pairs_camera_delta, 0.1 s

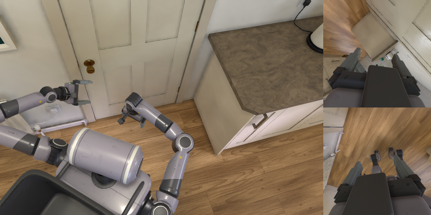R -143 67 1339, -9 46 88, 87 46 -15, 94. L -374 -79 1323, 65 -10 75, 17 -95 -27, 94. Camera 2166, 9 -46 -88

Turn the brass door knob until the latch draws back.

R: position x=+0 y=+0 z=+0 | L: position x=+5 y=-13 z=+15 rotation rx=-2.1 ry=+5.4 rz=-14.4
